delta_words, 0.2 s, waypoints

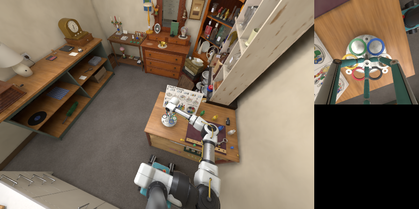R 140 1071 530, -4 100 -1, -95 -4 -31, 17, tips 0 -14 198, 13 8 199, -13 8 199. Base. Camera 1971, 0 84 55, 100 0 0

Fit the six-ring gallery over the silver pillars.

R down 2 tipaway 0 open 7t500523492i466482483m534481482 B500500500
